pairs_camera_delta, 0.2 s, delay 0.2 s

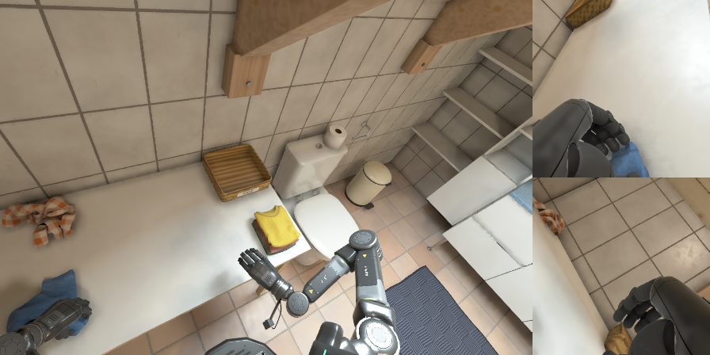R -70 300 930, -52 -19 84, -54 -68 -49, 34, tips 15 22 125, 21 71 125, 4 72 125, -12 71 121, -28 74 109. L -549 425 767, -22 58 78, -42 67 -61, 32, tips 15 -23 125, 21 -70 126, 4 -70 125, -12 -71 122, -28 -73 110. Base. Camera 994, 23 -60 -76

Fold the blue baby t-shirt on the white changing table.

R: position x=+0 y=+0 z=+0 rotation rx=-0.1 ry=-0.1 rz=+0.0 grip=+1 thumb thumb_x=+0 thumb_y=-1 thumb_z=+0 middle middle_x=+0 middle_y=-1 middle_z=+0 ring ring_x=+0 ring_y=+0 ring_z=+0 little little_x=+0 little_y=+0 little_z=+0 | L: position x=-2 y=+7 z=+8 grip=-1 thumb thumb_x=+0 thumb_y=-1 thumb_z=-1 index index_x=+0 index_y=+0 index_z=+0 middle middle_x=+0 middle_y=+0 middle_z=+0 ring ring_x=+0 ring_y=+0 ring_z=+0 little little_x=+0 little_y=+0 little_z=+0 | base forward=+0 left=+0 turn_left=+0.0
